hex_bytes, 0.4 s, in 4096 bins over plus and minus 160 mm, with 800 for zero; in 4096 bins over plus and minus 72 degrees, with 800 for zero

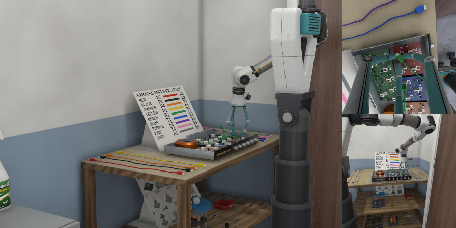R 309 453 2402, -4 99 15, 23 16 -96, 23, tips 0 -17 200, 16 9 200, -15 9 200. Base. Camera 1345, 0 15 99, 100 0 0

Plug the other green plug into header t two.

8037F87F58B195A842DE98008008008098057F4800800800800800800
